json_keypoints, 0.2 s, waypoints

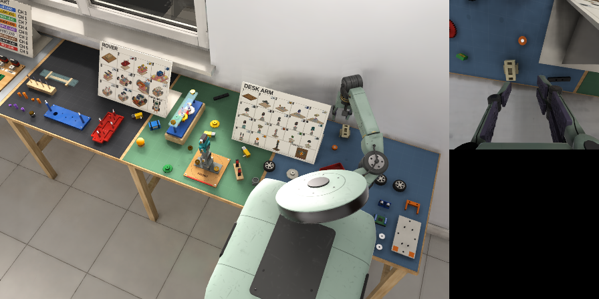R 887 32 160, 13 3 -99, -18 98 0, 48. Base. Camera -449 -24 1669, 51 26 -82, 41 -91 -3
{"arm": {"points": [871.3, 28.6, 278.9, 893.6, -1.8, 160.0, 881.0, 65.4, 160.1]}, "base": [0.0, 0.0, 0.000]}

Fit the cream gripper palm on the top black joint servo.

{"arm": {"points": [876.0, 29.4, 239.9, 898.5, -0.7, 120.9, 886.0, 66.5, 121.2]}, "base": [0.0, -0.2, 0.000]}
